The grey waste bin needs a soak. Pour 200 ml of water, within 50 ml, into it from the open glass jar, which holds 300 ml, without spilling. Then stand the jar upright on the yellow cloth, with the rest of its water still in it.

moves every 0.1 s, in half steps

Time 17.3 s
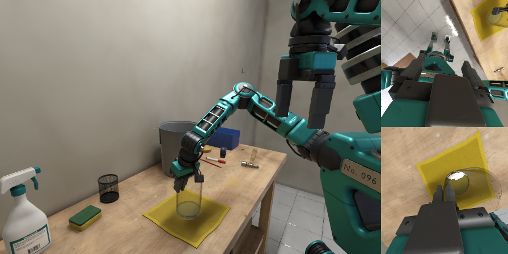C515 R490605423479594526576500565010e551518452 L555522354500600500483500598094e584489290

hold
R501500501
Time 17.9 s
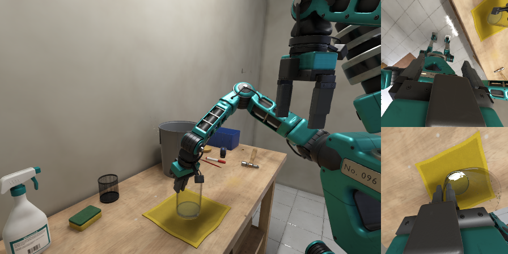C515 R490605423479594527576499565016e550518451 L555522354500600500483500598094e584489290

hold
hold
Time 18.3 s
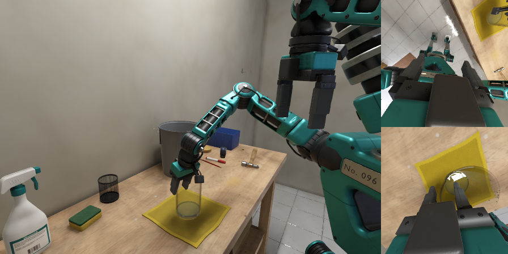C515 R490606423479594527576498565045e550518451 L555522354500600500483500598094e584489290

hold
R500498500
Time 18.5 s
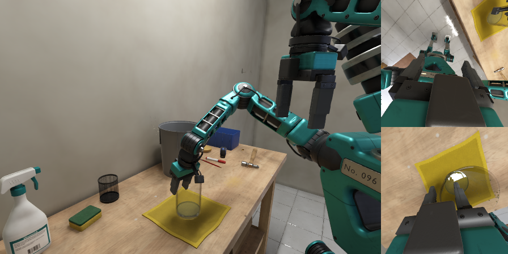C515 R490606423479594527576498565045e550518451 L555522354500600500483500598094e584489290

R500484500
R500464500
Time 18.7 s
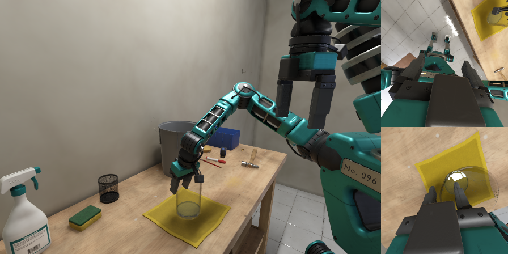C515 R490604423479594527576498565045e551518451 L555522354500600500483500598094e584489290

R500438500
R503420500
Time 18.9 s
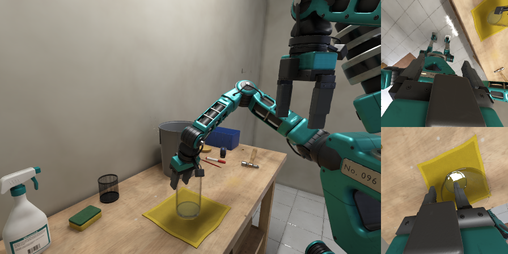C515 R490598423479594527576498565045e553516452 L555522354500600500483500598094e584489290

R506412500
R510412498
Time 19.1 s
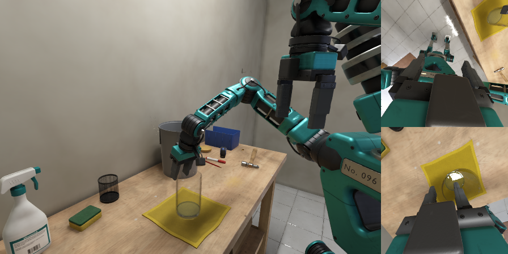C515 R491588423479594527576499565045e556512453 L555522354500600500483500598094e584489290

R523418497
R537426497e536480515
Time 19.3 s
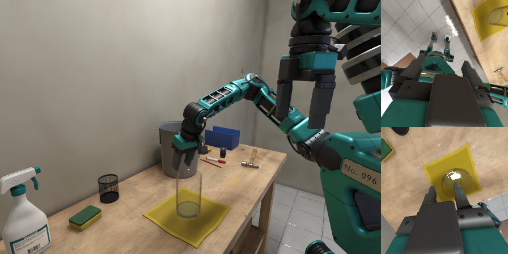C515 R493579423479594527576499565045e560509453 L555522354500600500483500598094e584489290

R540446496e531488516
R534468497
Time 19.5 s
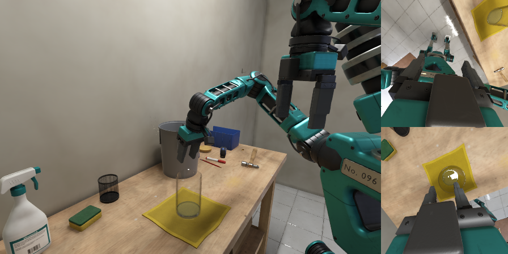C515 R497572422479594527576499565045e564508455 L555522354500600500483500598094e584489290

R521486498
hold
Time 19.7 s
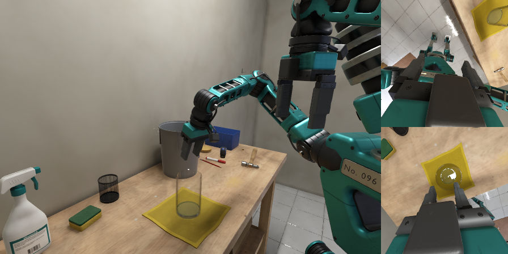C515 R500570422479594527576499565045e565507456 L555522354500600500483500598094e584489290

hold
hold
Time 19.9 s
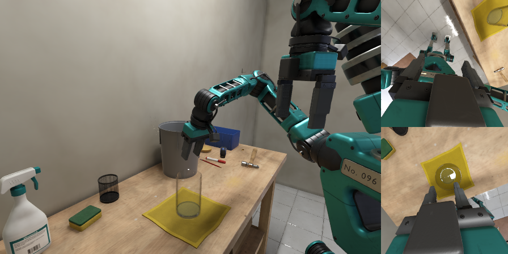C515 R500570422479594527576498565045e565507456 L555522354500600500483500598094e584489290

hold
hold
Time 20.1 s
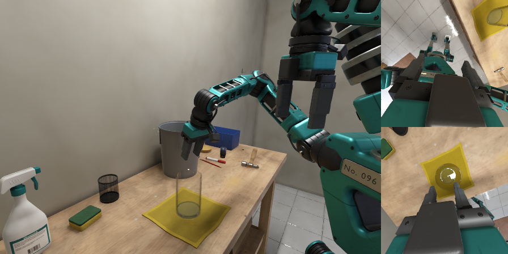C515 R500571422479594527576498565045e565507456 L555522354500600500483500598094e584489290

R497502500
hold
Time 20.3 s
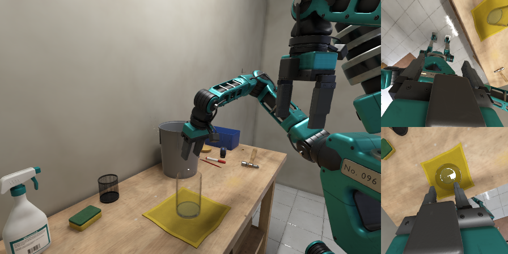C515 R500571422479594527576498565045e565507456 L555522354500600500483500598094e584489290

R499502501
hold
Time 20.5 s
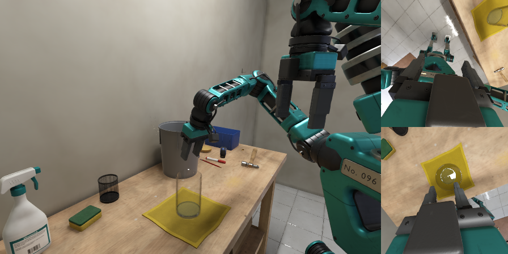C515 R500571422479594527576498565045e565507456 L555522354500600500483500598094e584489290

hold
hold
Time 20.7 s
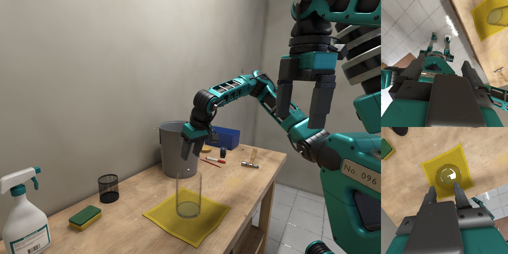C515 R500571422479594527576498565045e565507456 L555522354500600500483500598094e584489290

hold
hold
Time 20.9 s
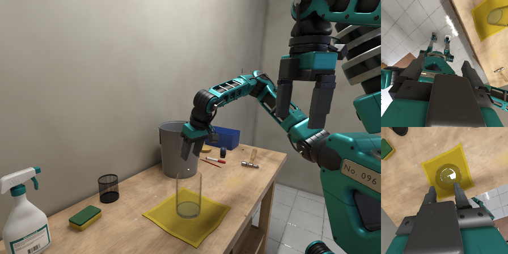C515 R500571422479594527576498565045e565507456 L555522354500600500483500598094e584489290

hold
hold
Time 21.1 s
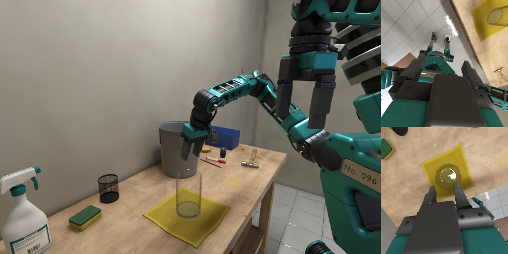C515 R500571422479594527576498565045e565507456 L555522354500600500483500598094e584489290

hold
hold
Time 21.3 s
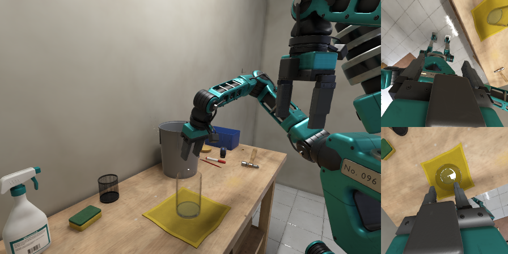C515 R500571422479594527576498565045e565507456 L555522354500600500483500598094e584489290

hold
hold
